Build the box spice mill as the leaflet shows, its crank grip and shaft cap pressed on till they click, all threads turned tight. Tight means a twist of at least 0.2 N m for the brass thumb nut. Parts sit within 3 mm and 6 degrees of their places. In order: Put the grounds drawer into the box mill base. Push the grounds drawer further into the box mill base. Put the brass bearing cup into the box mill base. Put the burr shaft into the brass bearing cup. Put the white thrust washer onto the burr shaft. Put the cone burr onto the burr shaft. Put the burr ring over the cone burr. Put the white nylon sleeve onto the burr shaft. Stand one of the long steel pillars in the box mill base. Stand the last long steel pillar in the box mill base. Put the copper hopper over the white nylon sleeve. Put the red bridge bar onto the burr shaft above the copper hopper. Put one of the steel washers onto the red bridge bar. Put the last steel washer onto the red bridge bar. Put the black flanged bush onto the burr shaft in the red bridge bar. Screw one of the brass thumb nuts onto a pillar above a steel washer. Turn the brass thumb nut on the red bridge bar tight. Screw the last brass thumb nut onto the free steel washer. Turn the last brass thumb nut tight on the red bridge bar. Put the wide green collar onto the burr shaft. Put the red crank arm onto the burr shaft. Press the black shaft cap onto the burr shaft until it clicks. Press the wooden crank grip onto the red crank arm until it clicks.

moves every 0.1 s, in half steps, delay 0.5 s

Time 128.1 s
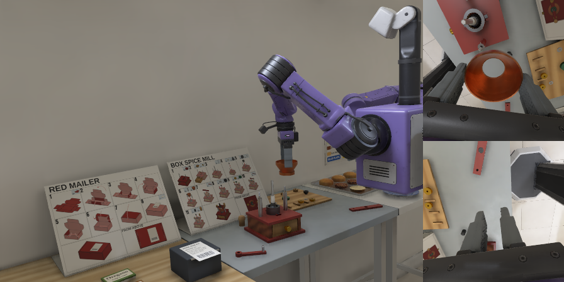C509 R636585627500600500562500422024e711523664 L565581614500600501504499600083e548497537

hold
hold
L500510498
L500524498
L502546498
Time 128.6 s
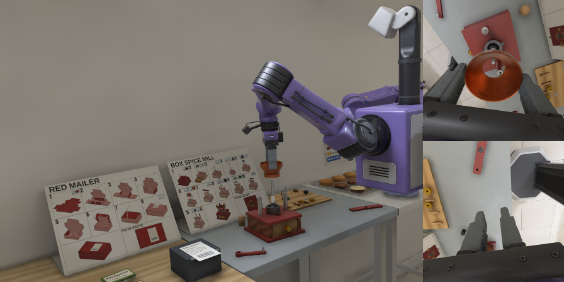C509 R636585627500600500562500422024e711523664 L550579601500600500504500600083e543502521

L502560500
L502572500e482526518
L500574500
L498574500
L498570500
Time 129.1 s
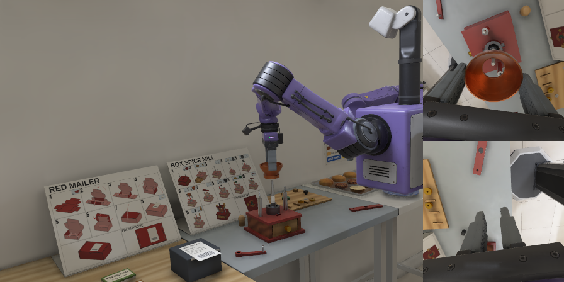C509 R636585627500600500562500422024e711523664 L550581601500600500504500600083e543502522

L500558500
L502542500
L502520500
hold
L500500498
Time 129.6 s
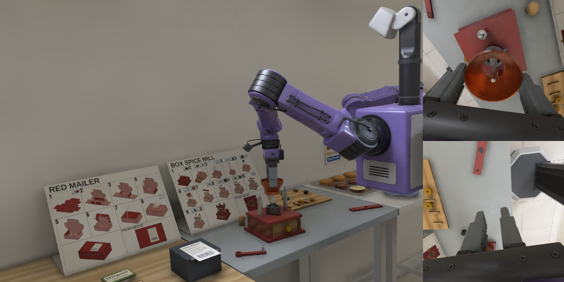C509 R636585627500600500562500422024e711523664 L550597602500600500504500600083e539507527

hold
hold
hold
L502500500
L500502500
